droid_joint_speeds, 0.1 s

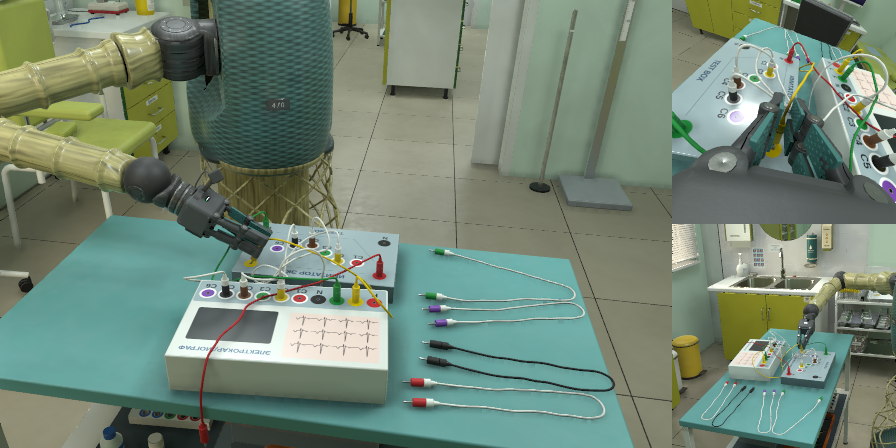R joints 73 69 92 128 92 21 -17, 630 -117 96, 36 81 -47, 91 -41 0, 12. Torso joints 590. Camera 1601 -225 664, -85 23 -48, 25 97 2

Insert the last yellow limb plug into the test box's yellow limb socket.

[0.06, 0.02, -0.01, 0.01, -0.02, 0.16, 0.08, 1.00, 0.000]
